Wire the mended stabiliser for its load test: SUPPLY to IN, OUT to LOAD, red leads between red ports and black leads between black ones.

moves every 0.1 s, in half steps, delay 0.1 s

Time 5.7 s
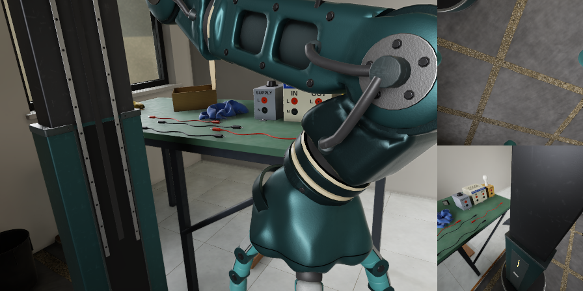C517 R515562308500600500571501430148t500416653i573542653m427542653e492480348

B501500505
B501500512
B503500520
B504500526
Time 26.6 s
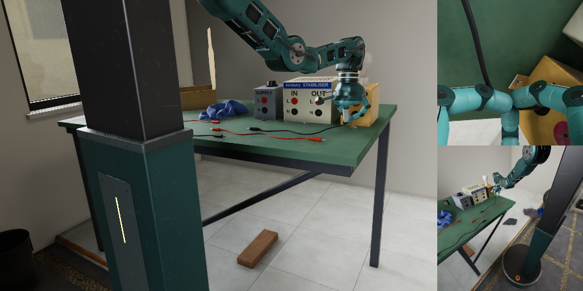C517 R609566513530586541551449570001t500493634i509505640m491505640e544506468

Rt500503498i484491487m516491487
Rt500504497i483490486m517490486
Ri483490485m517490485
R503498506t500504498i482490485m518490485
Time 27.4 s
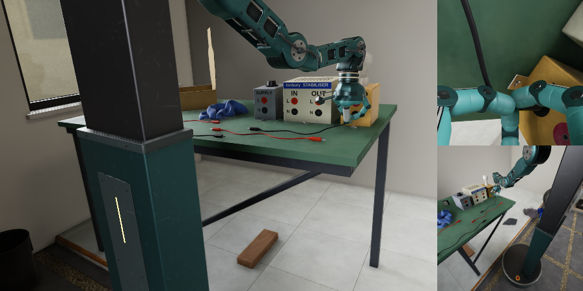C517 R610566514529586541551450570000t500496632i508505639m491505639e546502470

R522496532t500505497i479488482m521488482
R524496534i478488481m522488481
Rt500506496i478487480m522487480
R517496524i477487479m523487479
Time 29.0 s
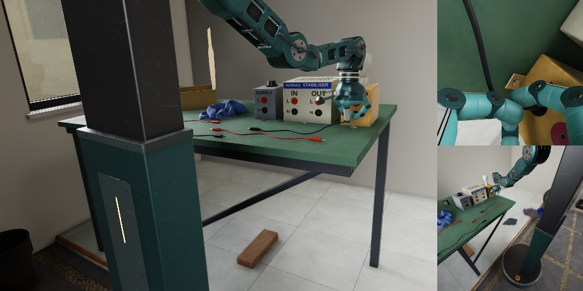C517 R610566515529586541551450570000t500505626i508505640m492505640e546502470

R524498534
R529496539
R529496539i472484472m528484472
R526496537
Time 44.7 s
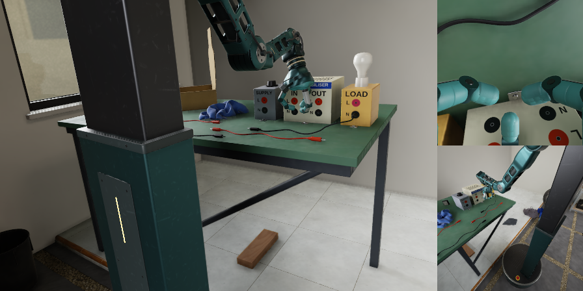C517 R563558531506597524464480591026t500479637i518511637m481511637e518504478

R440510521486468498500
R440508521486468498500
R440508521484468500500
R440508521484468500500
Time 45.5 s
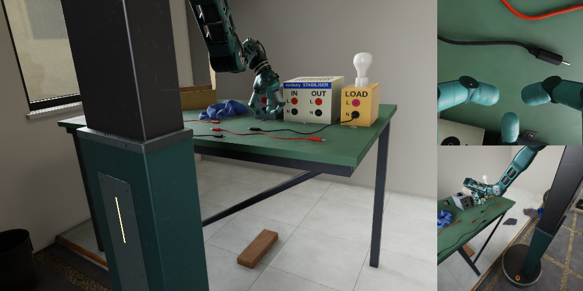C517 R539561539502600504427499568026t500479637i518511637m481511637e504504486

R461504512492478499500
R473502509494484499500
R483502506496492500500
R492502503498496500500
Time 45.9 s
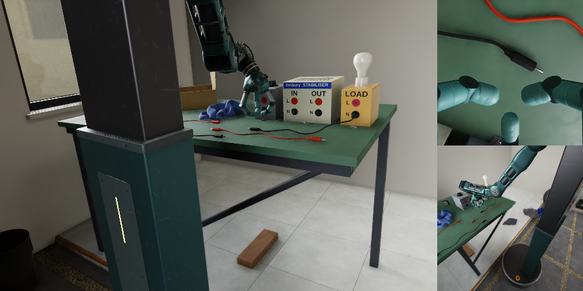C517 R532562541502600499419503559026t500479637i518511637m481511637e501503488

hold
hold
R502510486
R505522469
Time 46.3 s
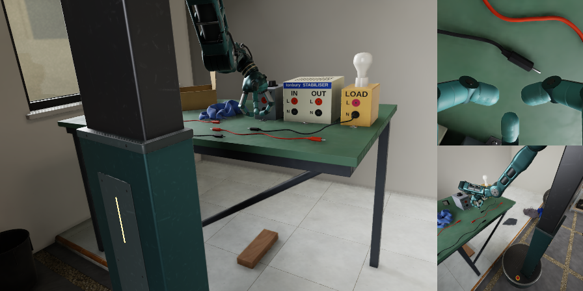C517 R532563540503600499419503558026t500479637i518511637m481511637e500504487

R505534457
R507540455500502502500
R505540469
R503536488500500500500
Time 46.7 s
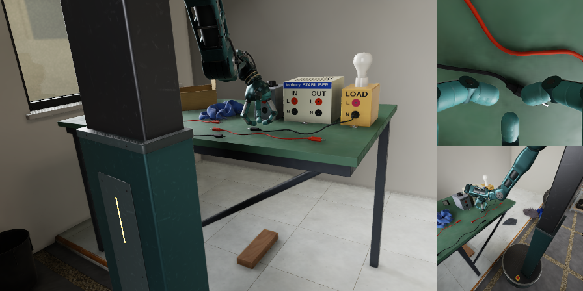C517 R533572531502600499419502559026t500479637i518511637m481511637e500509479

R500528498
R500520500
hold
hold
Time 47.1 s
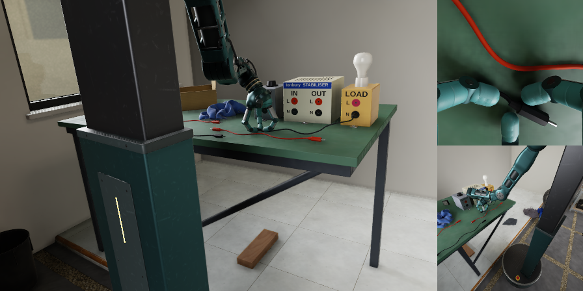C517 R533575531502600499419502558026t500479635i518511637m481511637e500509479

hold
hold
Rt500503501i496497500m505497500
hold
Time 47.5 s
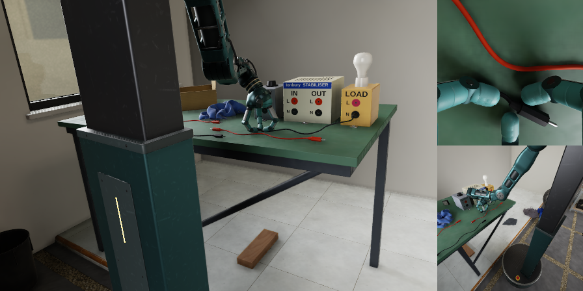C517 R533575531502600499419503558023t500480636i517510637m483510637e500509479

Rt500501501i495497500
Rt500497501i495497500m505497500
Ri495497500m505497500
Ri495497500
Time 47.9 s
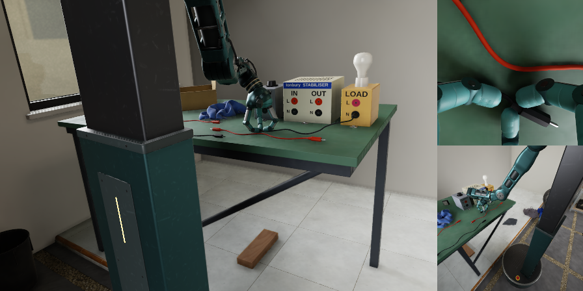C517 R533575531502600499419502558015t500480635i512507637m489507637e500509479

Ri495497499m505497499
Ri495497499m501499499
Rt500502500i496498497m504498497
Rt500507497i489494491m511494491
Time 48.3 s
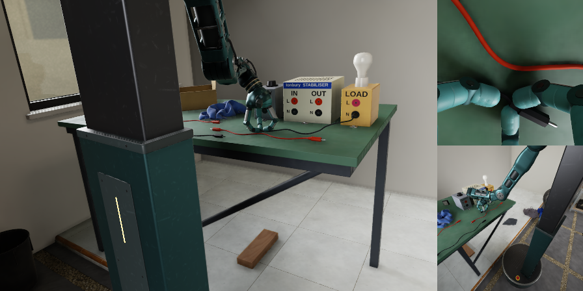C517 R533575531502600499419502558013t500480635i510506638m489506637e500509479

Rt500513493i483490484m518489484
Rt500516490i478488479m522487479
Rt500512493m522487480
Rt500506497i478487480
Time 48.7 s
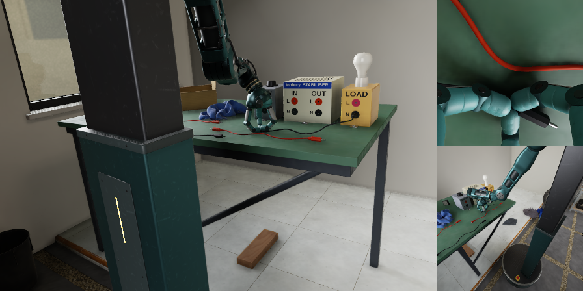C517 R533575531502600499419502558001t500493629i509505635m491505635e500509479

Rt500505498m522487480
Rt500506498m523487480
Rt500506497i477487480
hold
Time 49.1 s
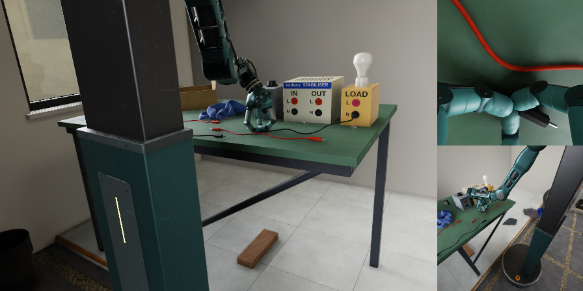C517 R533575531502600499419502558001t500493630i509505636m491505636e500509479

Rt500507495i476486478m524486478
hold
hold
R498494500
R498482500
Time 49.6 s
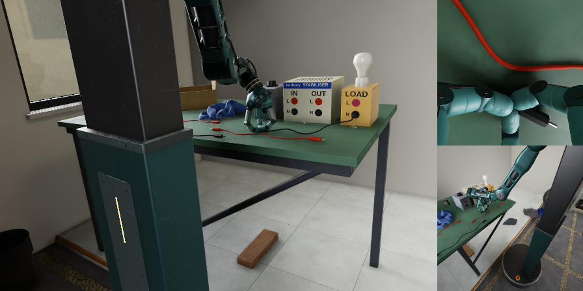C517 R533574531502600499419502558001t500493631i508505637m492505637e500509479

R500470500t500508495m525486477
R500464500i475486477
R500470500
R502480500t500508494i475485476m525485476
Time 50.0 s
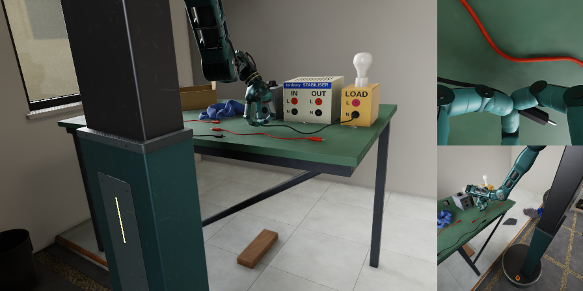C517 R533568531502600499419502558000t500494632i508505638m492505638e500509478

R502490500t500509493m526485475
Ri474485475
hold
hold
R508496501502506500500i474485474
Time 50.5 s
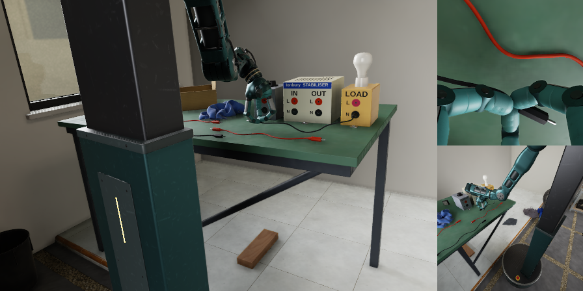C517 R533567531502600499419502558000t500494632i508505638m492505638e500509478

R518492502506514501500
R532488502510524501500
R543486503512532501500
R547490505512534503500
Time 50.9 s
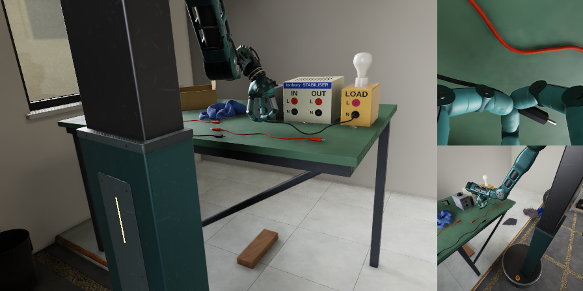C517 R538565532502600504427498569000t500494632i508505638m492505639e504508479

R547494505514534502500
R545498505514536502500
R543498503514536502500
R542498501514536500500
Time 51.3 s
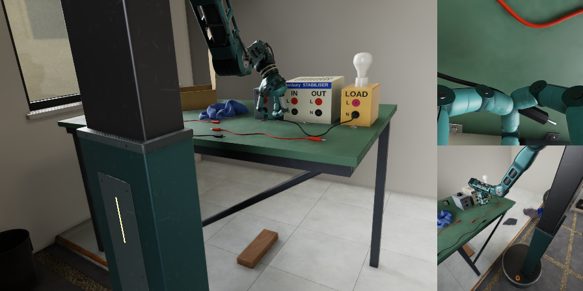C517 R550564533502599515452488587000t500494632i508505638m492505639e510506480

R542500501512534501500
R542500499512534503500
R540500500512536503500
R536498500512536503500
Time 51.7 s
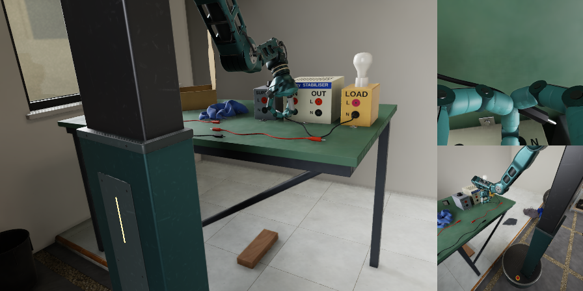C517 R559564533506597524477478595000t500494632i508505638m492505639e516504481

R534498498512536503500
R532500494512536503500
R530500495512536503500
R530504495512536503500
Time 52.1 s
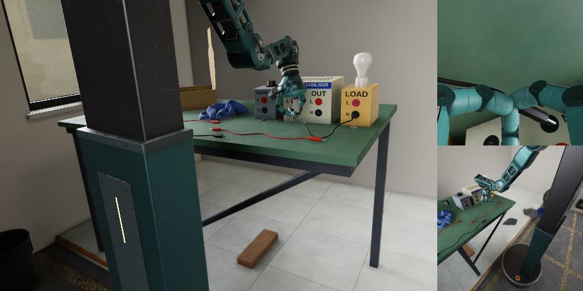C517 R565564533511595529500470596000t500494632i508505638m492505639e520502479

R529508493512534503500
R527514493512534503500
R528518495512536503500
R528520497512536503500
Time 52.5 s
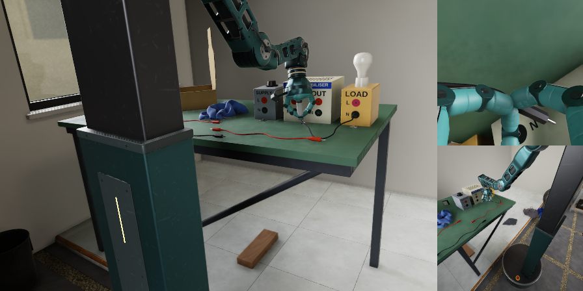C517 R572566532518592534526462589000t500494632i508505638m492505639e524502477

R528522499510534503500
R526522501508530503500
R522518502508524501500
R516512502506518499500
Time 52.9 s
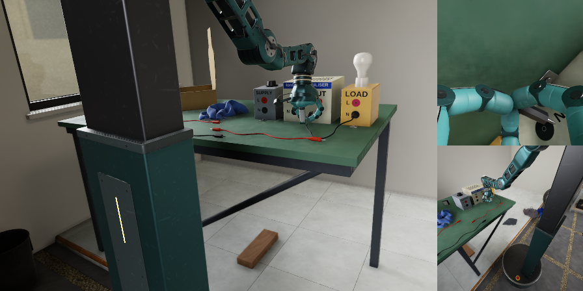C517 R578570532525590536547456577000t500494632i508505638m492505639e528500477

R510508501504512502500
hold
hold
hold
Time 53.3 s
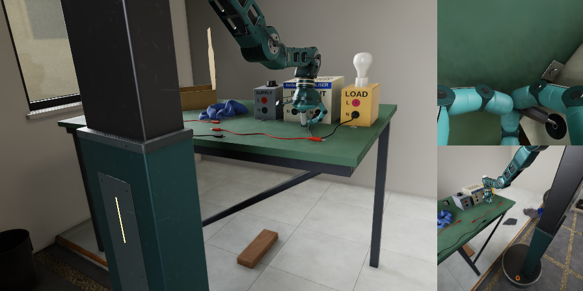C517 R580572532527589536553455572000t500494632i508505638m492505639e529499477

R508500503500498498500
R515502504
R514502502
R510502503
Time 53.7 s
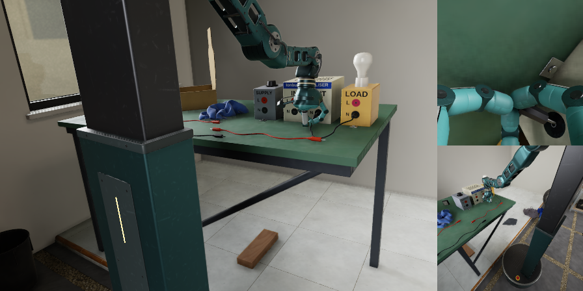C517 R582572532527589537552454572000t500494632i508505638m492505639e531497479

R506500503
R504498504
R500492502t500510492
R498484500
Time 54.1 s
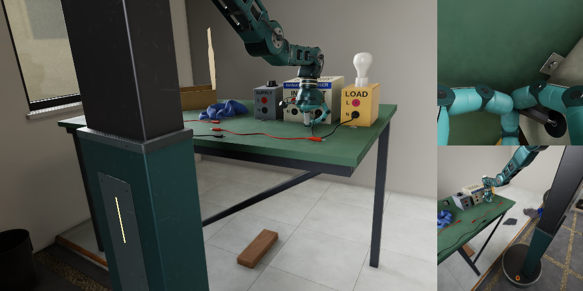C517 R583572533527589536552455572000t500494632i508505639m492505639e532496479

R498480502
R500478502
R502478504m527485474
R503478506502498500500
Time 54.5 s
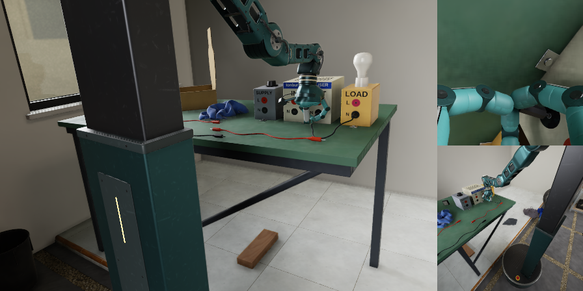C517 R582568532527589536552455572000t500495632i508505639m492505639e530497478

R505484508t500509493
Ri473485473m527485473
hold
hold
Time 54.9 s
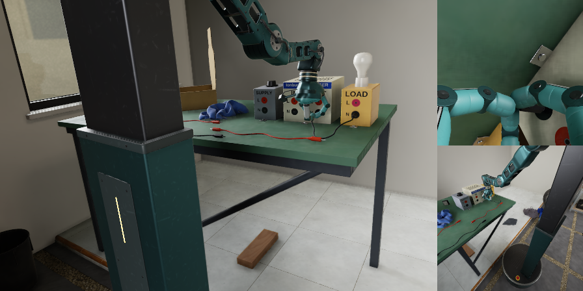C517 R583567533526589536552455573000t500496631i508505639m492505639e531497478

hold
hold
hold
R500496502
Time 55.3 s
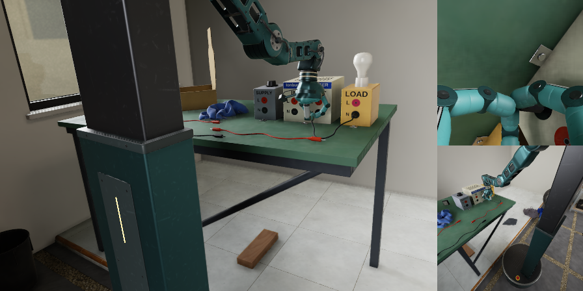C517 R583566533526589537552455573000t500496631i508505639m492505639e531497478

hold
hold
hold
R507498509
R512498517
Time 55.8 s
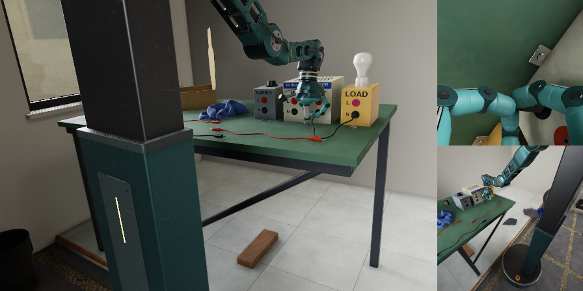C517 R583566533526589537552455573000t500496631i508505639m492505639e531496479

R517496524502500498500
R521496530
R524498532
R526496537
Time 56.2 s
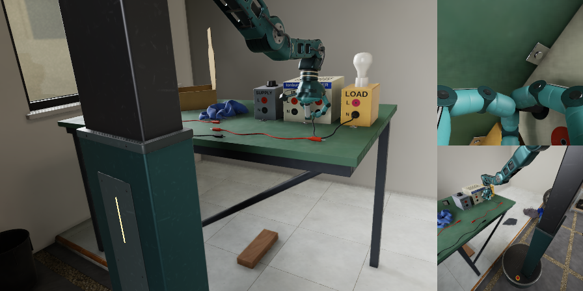C517 R584566534526590535553456573000t500496630i508505639m492505639e534491483

R526496537
hold
R519496526
R510496515
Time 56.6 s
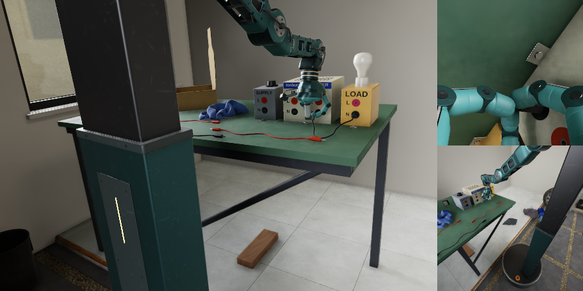C517 R584566534526590536552456573000t500496630i508505639m492505639e534491482

R503496508
R498496500
R498498500
R500498500
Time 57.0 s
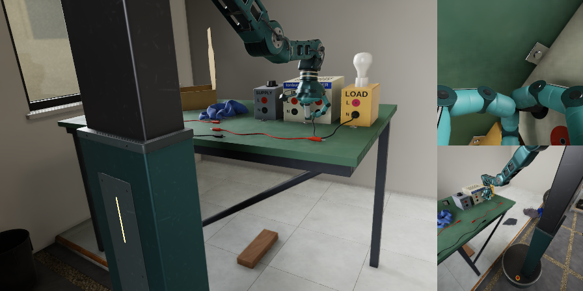C517 R584566534527589537552455572000t500496630i508505639m492505639e531496479

hold
hold
Rt500502500i472484472m528484472
Rt500501502
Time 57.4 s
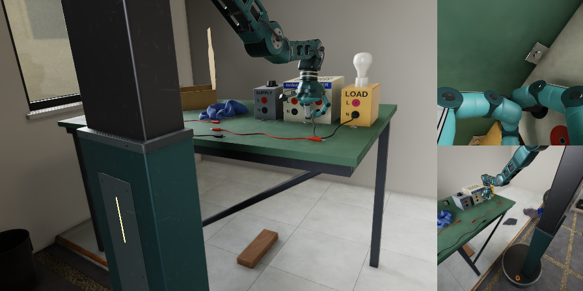C517 R584566534527589537552455573000t500503625i508505639m492505639e531496479

Rt500500502i475485475m526485475
Rt500495504i480489480m520489480
Rt500484508i497498491m503498491
Rt500478510i509505496m491505496
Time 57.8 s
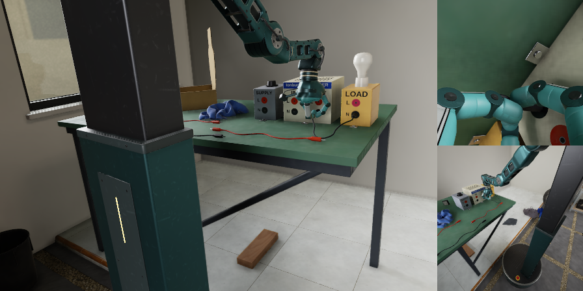C517 R584566534527589537552455573000t500502627i508505640m492505640e531496479

Rt500478510i511506496m489506496
Rt500479508i511506498m489506498
Rt500485505i506504500m494503500
Rt500488504i502501501m498501501
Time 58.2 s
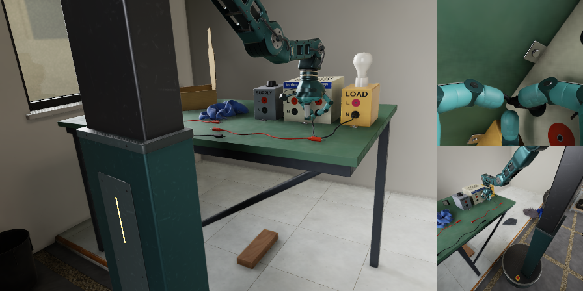C517 R584565534527589537552454572026t500479636i519511635m481511636e531496479

Rm501500501
R500502500t500496502i499499501
Rt500499501
R498498500t500501501
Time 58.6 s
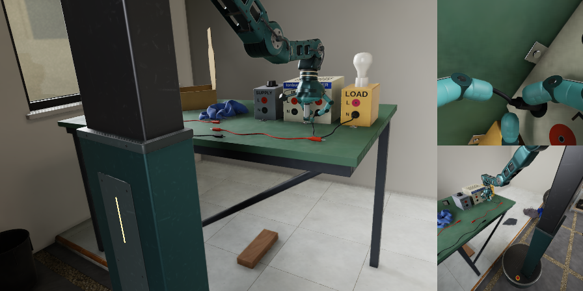C517 R584566534527589537552454572031t500472638i519511637m481511637e531496479

R498494498t500502501
R495480492t500503500
R490466487t500504499
R490468487t500505499
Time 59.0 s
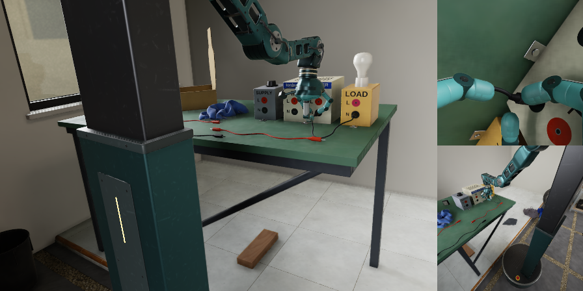C517 R582562532527589537552454572029t500475638i519511637m481511637e529499477

R493478491t500504499
R498488496t500502499
Rt500501499
R500500500
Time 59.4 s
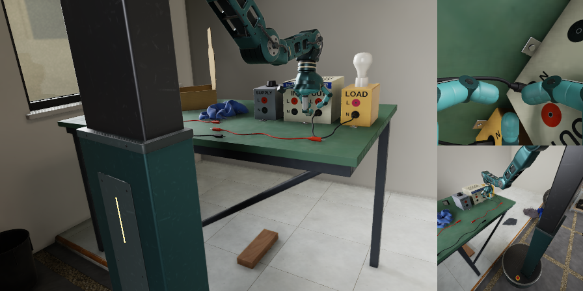C517 R581558531527589537552454572027t500478637i519511637m481511637e528500476

hold
hold
R502496498502506500500
R506490497506514501500
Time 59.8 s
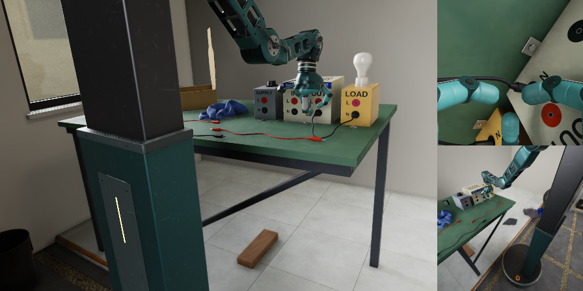C517 R582558531528589537554453570026t500479637i519511637m481511637e528500476

R509488495512522503500
R509488491514528502500
R507490487515532504500
R502494484515534506500
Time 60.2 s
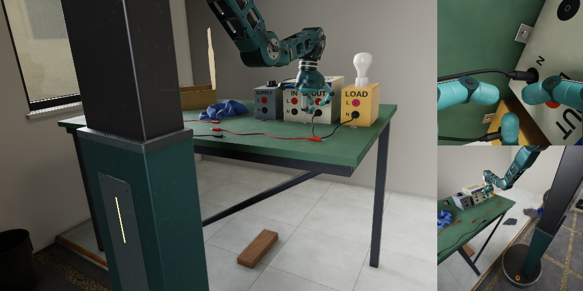C517 R583556529533586539567449554026t500479637i519511637m481511637e527503472

R500498480513534507500
R495502476513532507500
R491502471513532509500
R488502467511534509500
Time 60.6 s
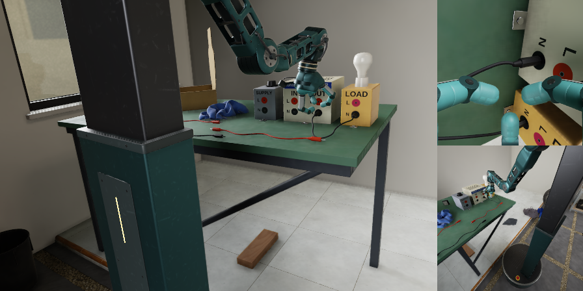C517 R582555523539584538582450527026t500479637i519511637m481511637e524508466

R486504465509534509500
R484506464509534511500
R481506458510534513500
R481508454508534513500
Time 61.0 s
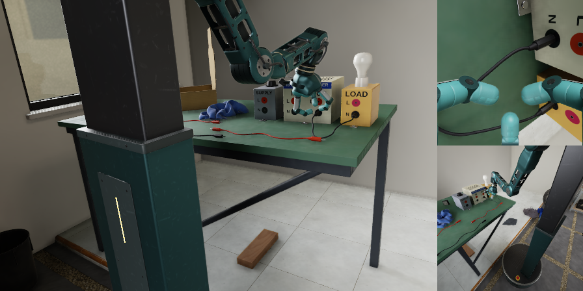C517 R579557514541585533590456501026t500479637i519511637m481511637e519513458

R479510452508532513500
R476510450508532515500
R476512446506532515500
R476512444506532515500
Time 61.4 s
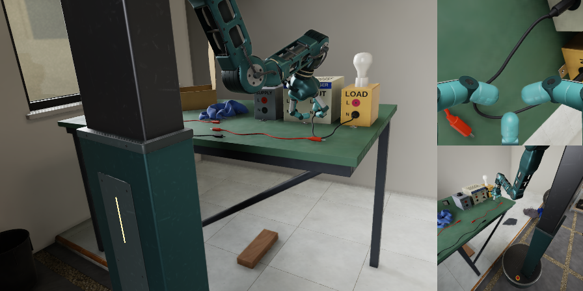C517 R574559504539588528592466479026t500479637i519511637m481511637e513517451

R474512445506532515500
R474510445504532516500
R473510443504532518500
R476508444504530518500
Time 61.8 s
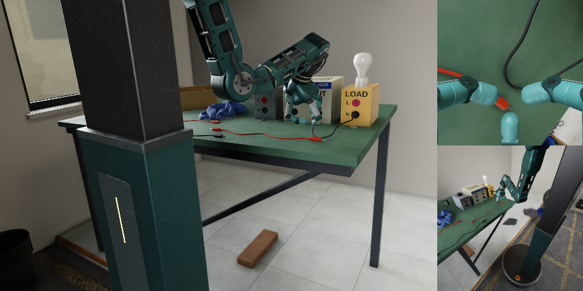C517 R568561492534591523587478456026t500479637i519511637m481511637e505520444

R479506452504526514500
R483504460501522512500
R489502469501514510500
R492500481501508506500
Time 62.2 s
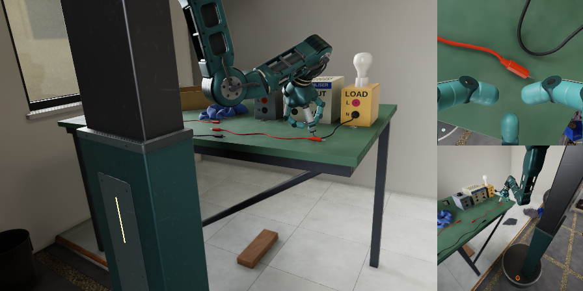C517 R564562482529594520580487442026t500479637i519511637m481511637e501521440

R495500491
hold
hold
hold
R503506510496502504500
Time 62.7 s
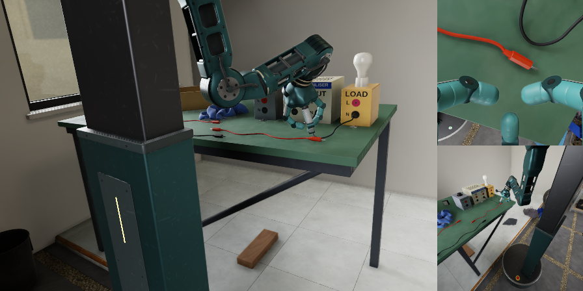C517 R563562481528594519580488441026t500479637i519511637m481511637e500521440

R506512517493502511500
R509516525492500517500
R511518531490500521500
R512520535488500521500
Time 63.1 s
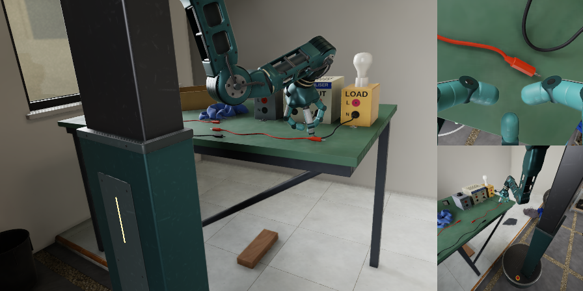C517 R565565485519597514580493441026t500479637i519511637m481511637e509519444

R512520533488500521500
R507522527488500519500
R507524523490500517500
R503526512493500513500
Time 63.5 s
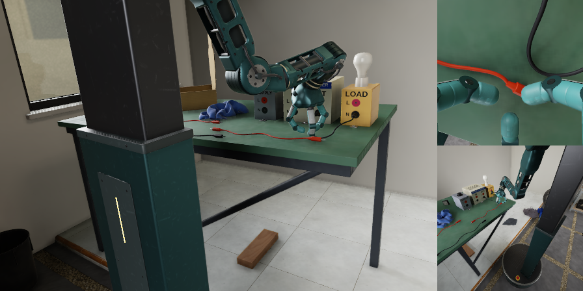C517 R566571492502600504581500441026t500479637i519511637m481511637e520514451

R500524504495500509500
R500520500496500504500
R500516500
hold
